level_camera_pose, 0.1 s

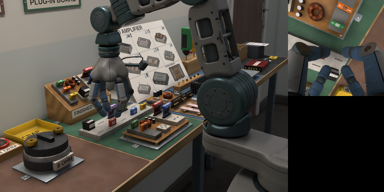R -102 362 971, 0 100 -1, -82 0 -57, 38, tips 0 -28 157, 28 0 158, 0 28 157, -28 0 157. Base. Camera 450, -1 32 95, 100 2 0
R475590493500600499418500443038t500500500i500500500m500500500r500500500 B500500500

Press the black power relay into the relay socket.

R465592496499600500427499432038t500501500r499500500
